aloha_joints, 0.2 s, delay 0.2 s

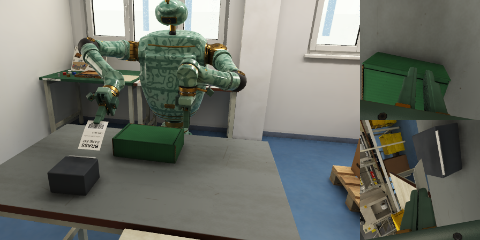R joints 111 23 -120 83 50 -55 18, 737 -135 962, 85 2 -53, -53 -3 -85, 0. L joints 82 24 -61 77 118 -134 4, 586 163 924, 0 0 -100, 100 -3 0, 11. Torso joints 265. Base. Camera 1554 305 1296, -93 -16 -34, -18 98 2
[1.435, 0.420, -1.063, 1.351, 2.065, -2.346, 0.070, 0.10, 1.937, 0.399, -2.090, 1.443, 0.876, -0.956, 0.312, 0.00, 0.265, 0.000, 0.000, 0.000]

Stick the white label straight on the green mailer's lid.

[1.435, 0.421, -1.063, 1.352, 2.065, -2.346, 0.071, 0.10, 1.936, 0.357, -2.032, 1.755, 0.942, -1.376, 0.635, 0.00, 0.265, 0.000, 0.000, 0.000]
